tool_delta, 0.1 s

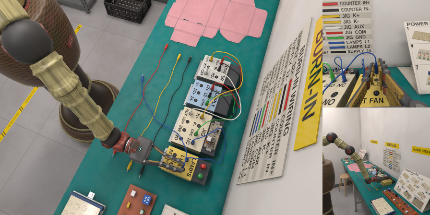R 29 787 102, 92 4 -38, -38 0 -92, 10. Base. Camera 895, -4 92 39, 100 5 0

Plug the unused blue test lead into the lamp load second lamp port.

R496498506500499500490 B500500500
